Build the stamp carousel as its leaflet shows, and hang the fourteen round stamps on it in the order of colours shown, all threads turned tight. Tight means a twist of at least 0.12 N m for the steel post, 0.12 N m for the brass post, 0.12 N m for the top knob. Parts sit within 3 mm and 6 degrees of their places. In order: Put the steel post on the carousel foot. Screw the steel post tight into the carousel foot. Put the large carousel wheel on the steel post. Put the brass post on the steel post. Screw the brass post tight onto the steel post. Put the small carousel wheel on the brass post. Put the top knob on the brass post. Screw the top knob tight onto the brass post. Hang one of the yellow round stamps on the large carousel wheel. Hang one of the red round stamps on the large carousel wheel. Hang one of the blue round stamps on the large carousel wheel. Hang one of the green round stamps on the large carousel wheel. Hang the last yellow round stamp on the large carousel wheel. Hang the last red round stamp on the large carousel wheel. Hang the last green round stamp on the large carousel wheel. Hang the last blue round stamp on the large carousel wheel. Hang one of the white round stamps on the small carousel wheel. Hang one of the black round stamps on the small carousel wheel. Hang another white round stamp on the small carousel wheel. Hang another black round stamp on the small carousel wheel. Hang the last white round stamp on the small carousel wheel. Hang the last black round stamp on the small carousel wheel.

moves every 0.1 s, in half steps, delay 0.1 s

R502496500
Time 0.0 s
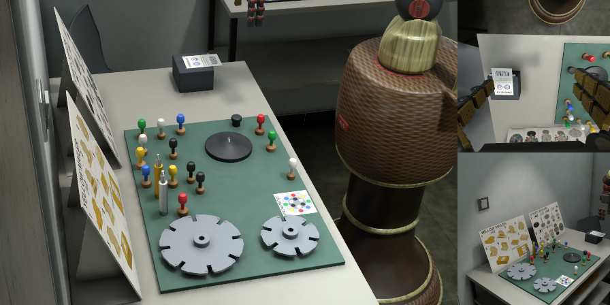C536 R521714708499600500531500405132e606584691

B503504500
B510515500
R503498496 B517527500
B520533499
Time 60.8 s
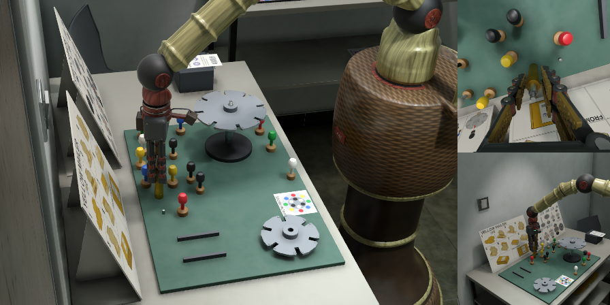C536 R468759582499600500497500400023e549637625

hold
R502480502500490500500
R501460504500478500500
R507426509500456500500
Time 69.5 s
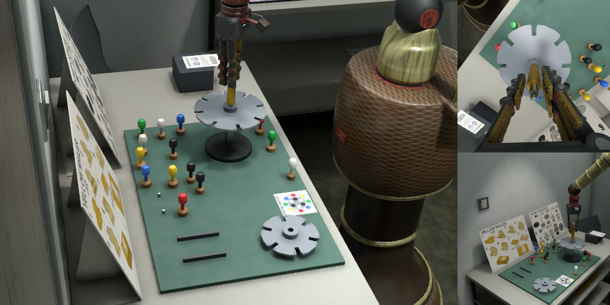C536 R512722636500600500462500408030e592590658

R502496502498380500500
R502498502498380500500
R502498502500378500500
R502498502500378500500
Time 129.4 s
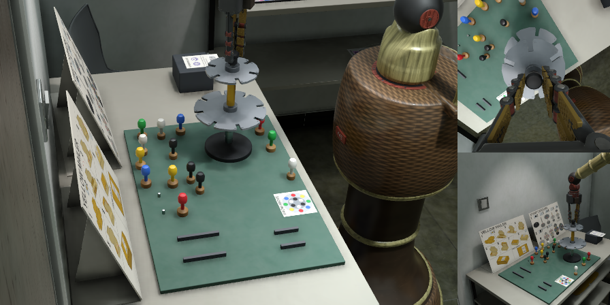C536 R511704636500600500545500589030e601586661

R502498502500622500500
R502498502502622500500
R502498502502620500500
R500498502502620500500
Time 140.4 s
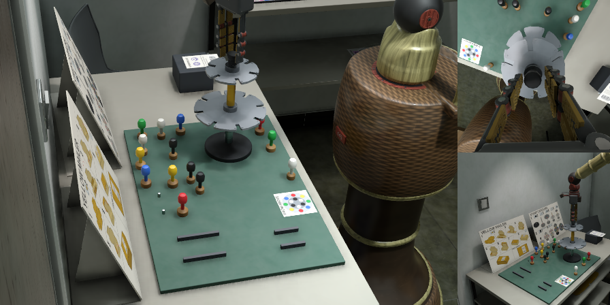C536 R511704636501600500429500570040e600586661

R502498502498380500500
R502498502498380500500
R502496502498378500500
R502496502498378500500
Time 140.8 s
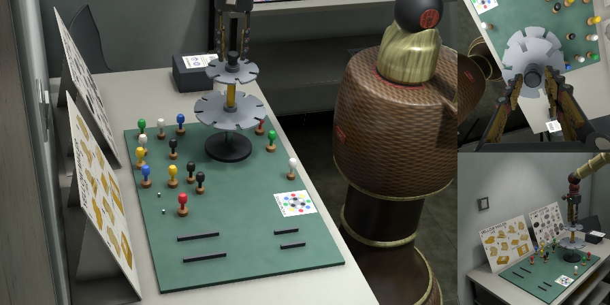C536 R511704636500600500400500496040e600586661

R502496502498378500500
R502498502498380500500
R502498502498380500500
R501498504498380500500
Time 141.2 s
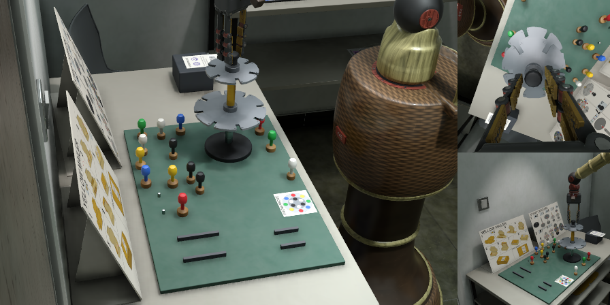C536 R511704636501600500436500423040e600586661

R501496504500378500500
R504496503500378500500
R502496500498380500500
R502498502498380500500
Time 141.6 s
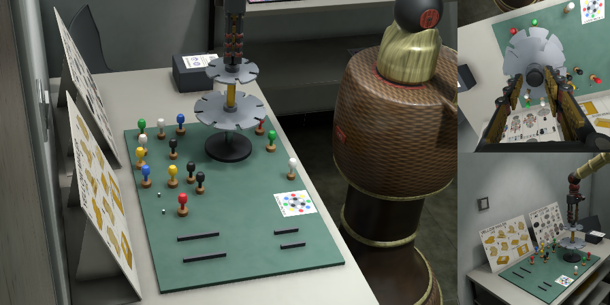C536 R511704637500600501514501401040e600586661

R502498502498380500500
R502498502498378500500
R502496502498378500500
R502496502498380500500
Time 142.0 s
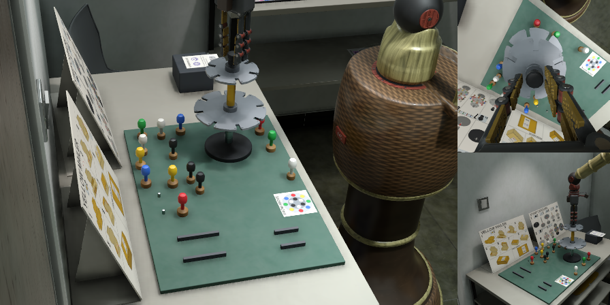C536 R511704636501600500583500444040e600586661

R502496502498380500500
R502496502498380500500
R502498502498378502500
R502498502498378502500
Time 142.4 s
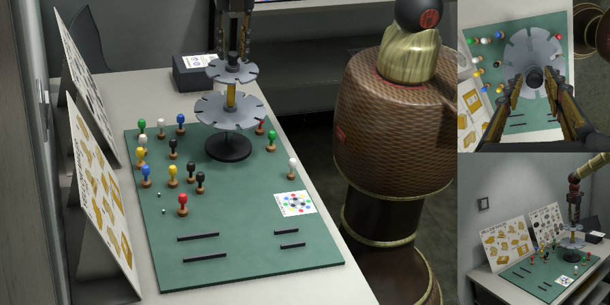C536 R511704636501600500597499523040e600586661

R502498502500380500500
R502496502500380500500
R502496502498382500487
R502496502498400500500
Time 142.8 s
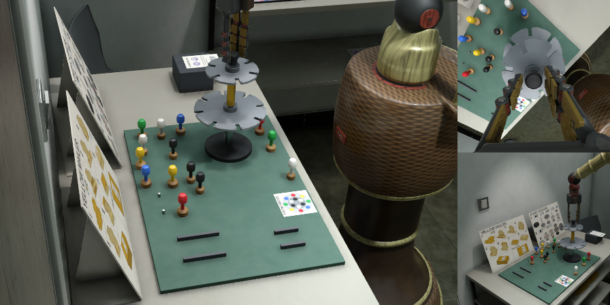C536 R511704636500600501548499588040e600586660

R502496502498426500500
R502498502500458500500
hold
hold
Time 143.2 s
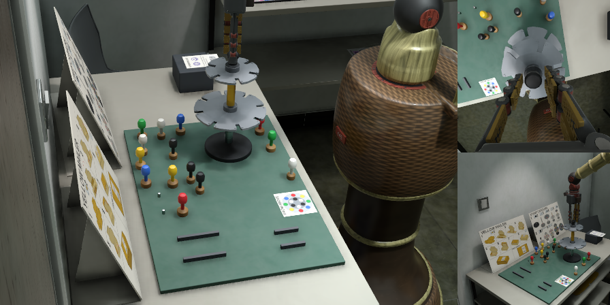C536 R511704636500600500496500600037e600586661

Re500510500
hold
hold
hold
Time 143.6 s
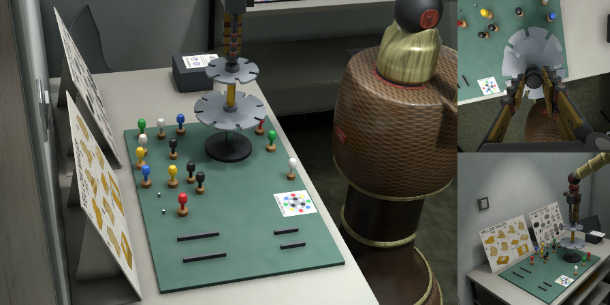C536 R511704636500600500494500600030e600586661

R501496504500524500500
R501496504500552500500
R501496504500586500500
R502496502502606500500
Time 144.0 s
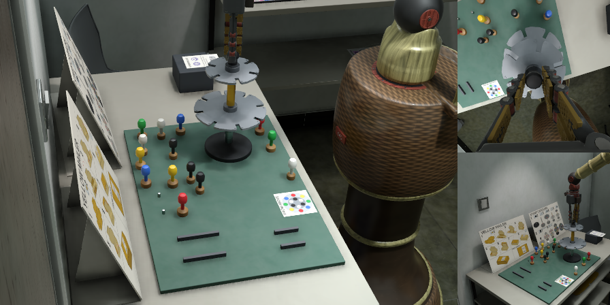C536 R511704636501600500511500599030e600586661

R502496502502618500500
R502496502502620500500
R502496502502622502500
R502496502502622500500
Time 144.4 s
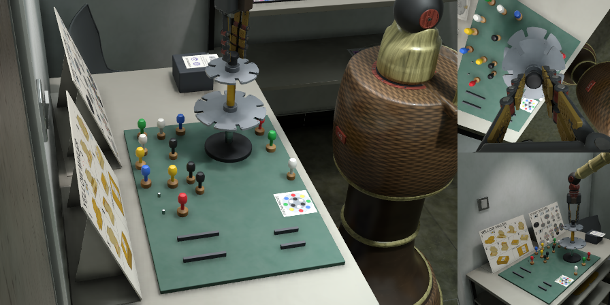C536 R511704636501600500577499564030e600586661

R502496502502620500500
R500496502500620500500
R500496502500622502500
R500496502502622502500
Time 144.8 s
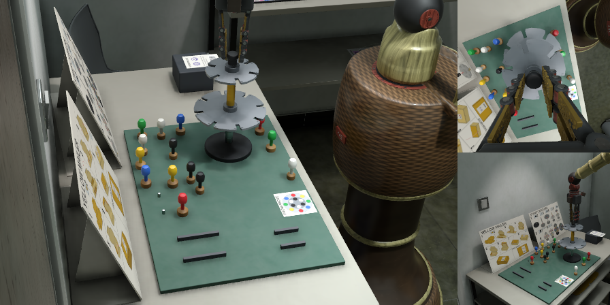C536 R511704637501600500599499487030e600586661

R500496502502622502500
R500496502502620500500
R500496502500620502500
R497496504502622502500
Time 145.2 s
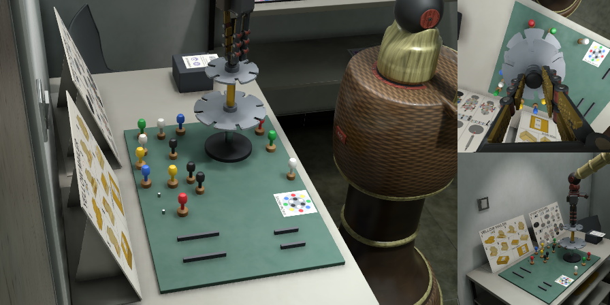C536 R512704636501600500556500417030e600586661

R499496504502622502500
R499496504502622500500
R499496504502620502500
R499496504502620502500
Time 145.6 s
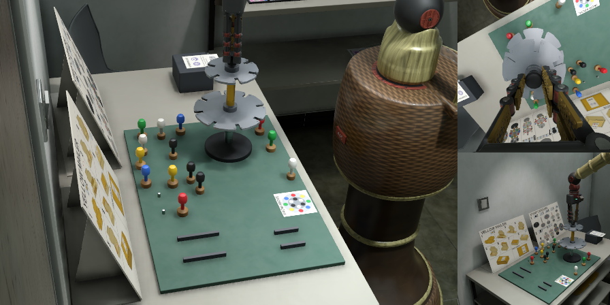C536 R512704636501600500476500403030e600586661

R499496504502622502500
R499496504500622500500
R499496504500622500500
R499496504502620502500
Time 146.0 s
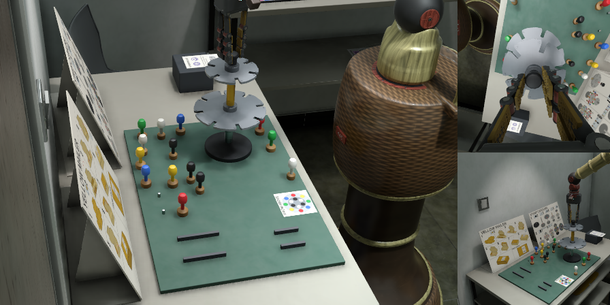C536 R511704636501600500412501452030e600586661

R501496506504620503500
R501496504502622500500
R501496504502622500500
R501496506502618500510
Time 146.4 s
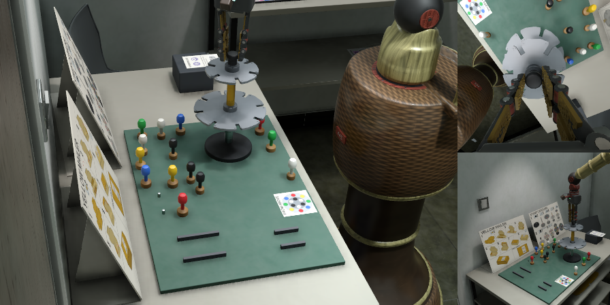C536 R511705636500600500406500533030e600586661

R501496506502598500509
R501496506502574502500
R501496504502542500500
R502496502500518500500
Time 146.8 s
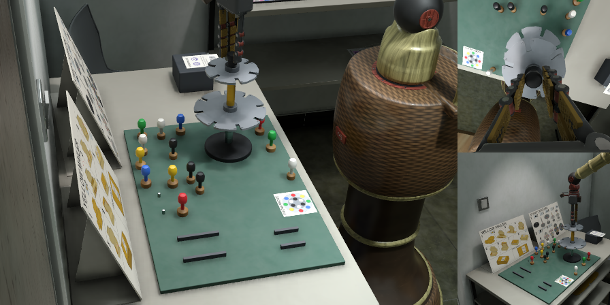C536 R511704636500600500448500585034e600586661

hold
hold
hold
hold
hold
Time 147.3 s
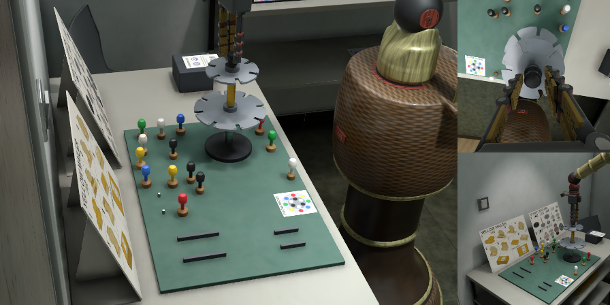C536 R511704636500600500455500589039e600586661

R502498502500474500500
R502498502500448500500
R502498502498418500500
R502496502498398500500
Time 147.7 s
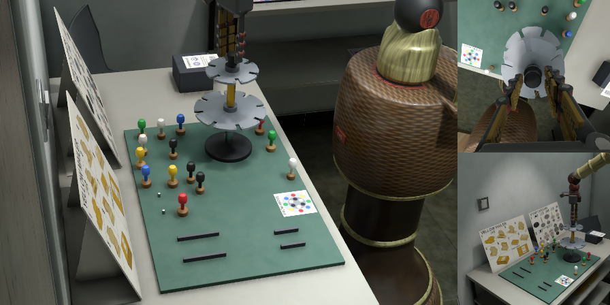C536 R511704636500600500436500577039e600586661

R504496503498386500500
R504496503498384500500
R502498502498384500500
R502498502498384500500
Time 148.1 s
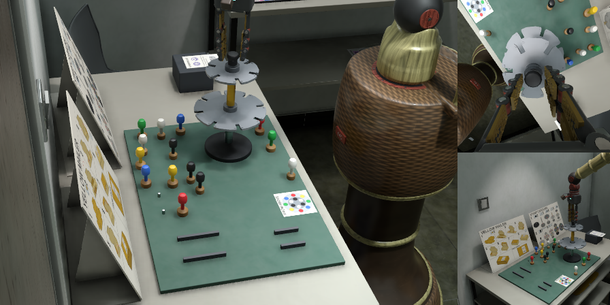C536 R511704636501600500400501510039e600586661

R502498502498384500500
R502496502498384500500
R501496504498384500500
R502496502500384500500
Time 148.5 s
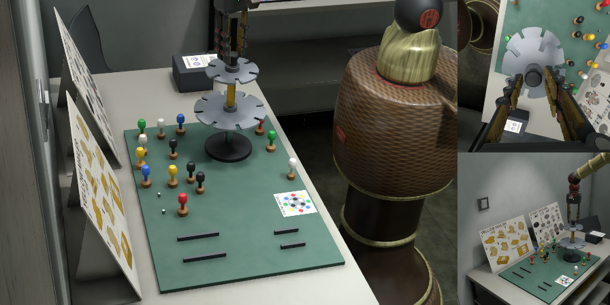C536 R511704636501600500424500435039e600586661

R502498502500384500500
R502498502498384500500
R502498502498386500500
R502496502498386500500
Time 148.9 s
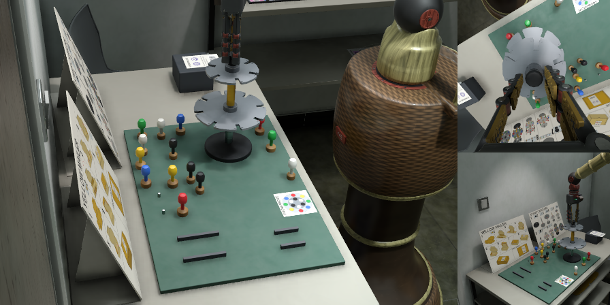C536 R511704636501600500493500400039e600586661

R502496502498384500500
R502496502498384500500
R502498502498384500500
R502498502498384500500
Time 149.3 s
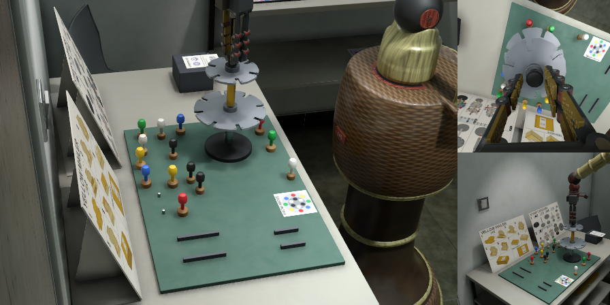C536 R511704636501600500566500425039e600586661

R502498502498384500500
R502496502500384500500
R502496502500384502500
R502496502498388500480
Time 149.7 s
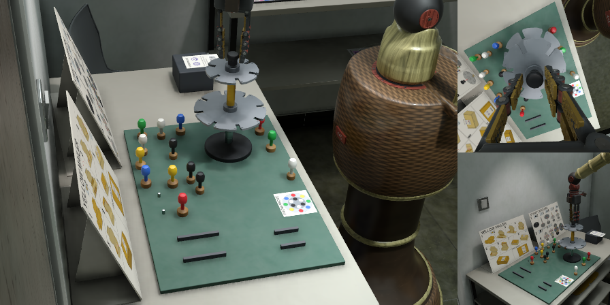C536 R511704636501600501600499496039e600586661

R502498502498404500500
R502498502498428500500
R502498502500458500500
hold
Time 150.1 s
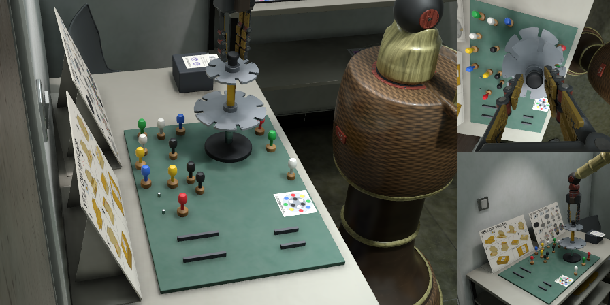C536 R511704636501600500585500553036e600586661

hold
hold
hold
R502496502
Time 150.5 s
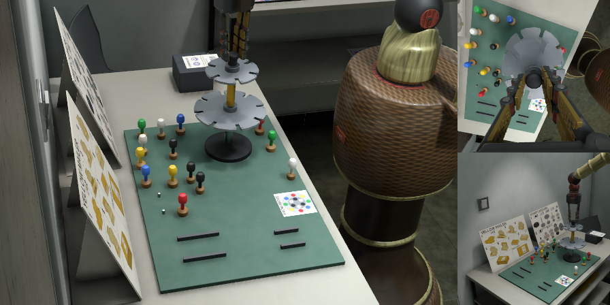C536 R511704636501600501583499556030e600586660

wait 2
R502496502500524500500
R502496502500552500500
R502496502500584500500
R502496502500604502500
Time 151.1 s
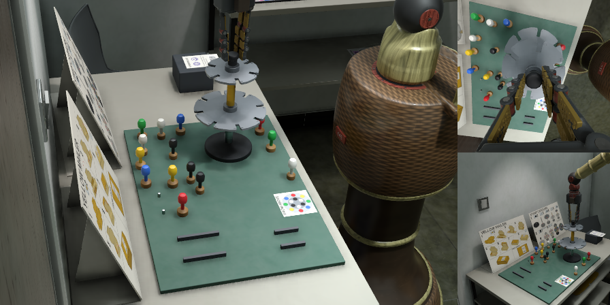C536 R511704636501600500591499542030e600586661

R502496502502614502500
R500496502502616500500
R500496502502618500500
R500496502502618502500
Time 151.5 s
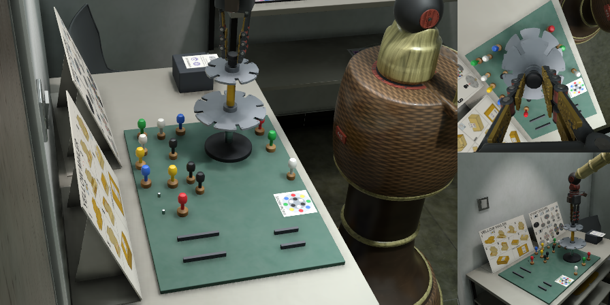C536 R512704637501600500595499469030e600586661

R500496502502618502500
R498496502502616502500
R497496504502616502500e498508500
R499496504502618502500
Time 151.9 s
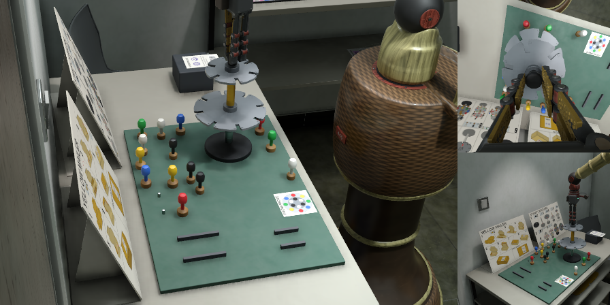C536 R512705636501600500543499410030e600586661

R499496504504618503500
R499496504504618501500
R499496504502616500500
R499496504502616500500
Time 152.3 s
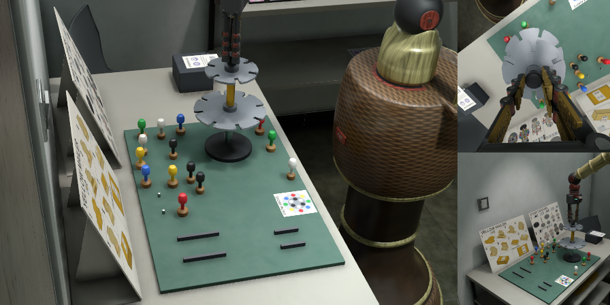C536 R512705636501600500465500406030e601587661

R501496504502606500500
R499496506502592500500
R501496506502574500500
R499496506502562500500
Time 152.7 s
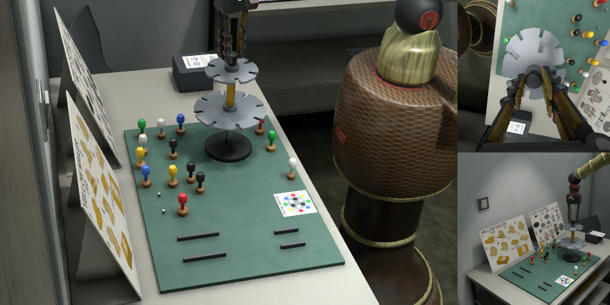C536 R511705636500600499411500454030e601587661

R501494504502554500500
R501494504502552500500
R501494504502554500500
R501494506502554500500
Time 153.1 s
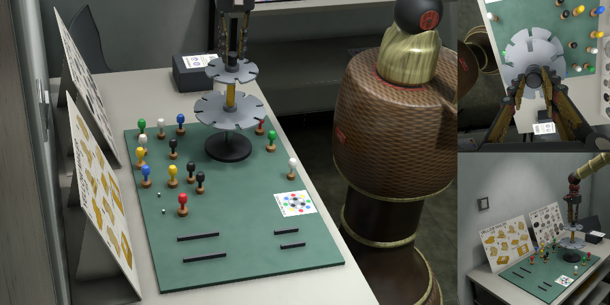C536 R511705636501600500400501491030e601587661

R501494504500554500500
R502494502500554502500
R501494504502554502500
R501494504502550500500
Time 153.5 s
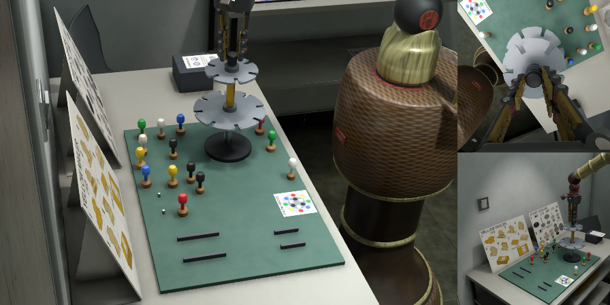C536 R511705636501600500404501527030e601587661

R502496502500534500500
hold
R501496504
hold
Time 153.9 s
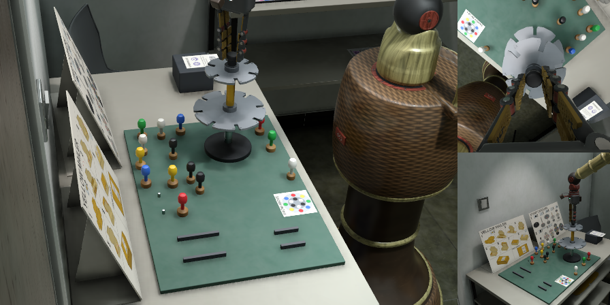C536 R511705636500600500412500548029e601587661

hold
R501496504500502500512
hold
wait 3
R502496502500502500500
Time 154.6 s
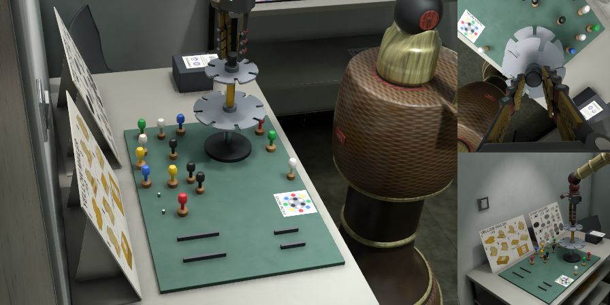C536 R511704636500600500413500548034e601587661

hold
hold
R502490502
R502476502500498500500
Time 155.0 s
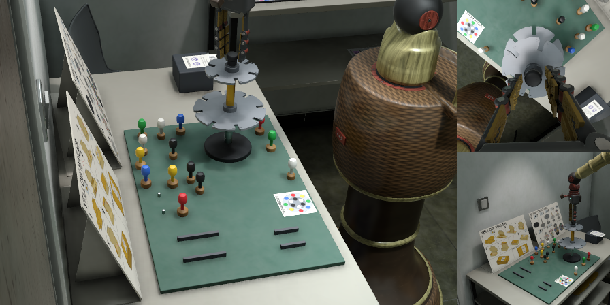C536 R511704636500600500413500549042e601587661

R496462499500494500500
R485454493502490500500
R467470482502486498492
R445502468505484497500
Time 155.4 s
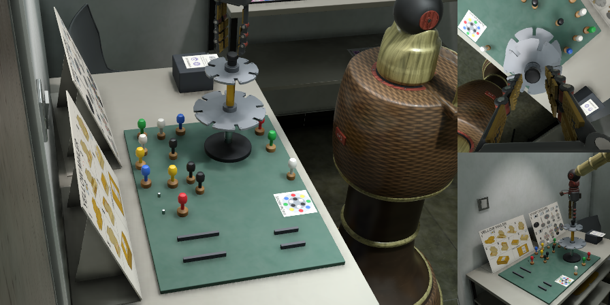C536 R510698636500600501411500546042e602586661

R430534460507484497500
R421550454509484497500
R419552452506484499500
R421552452506482499500
